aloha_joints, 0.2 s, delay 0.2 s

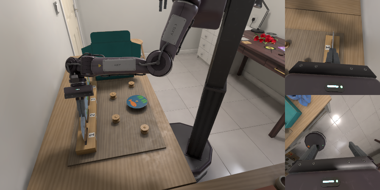R joints -5 118 -4 106 -73 24 110, 389 -475 399, 0 0 -100, 0 -100 0, 110. L joints 8 32 4 75 -11 -101 -57, 407 551 144, -34 48 -81, 82 58 0, 0. Torso joints 909. Base. Camera -32 921 637, 31 -73 -60, -92 -39 0
[0.135, 0.557, 0.062, 1.302, -0.192, -1.761, -0.991, 0.00, -0.082, 2.061, -0.074, 1.857, -1.266, 0.422, 1.925, 1.00, 0.909, 0.000, 0.000, 0.000]

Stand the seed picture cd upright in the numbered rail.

[0.137, 0.559, 0.052, 1.272, -0.190, -1.732, -0.985, 0.00, -0.081, 2.061, -0.074, 1.857, -1.266, 0.422, 1.925, 1.00, 0.909, 0.000, 0.000, 0.000]
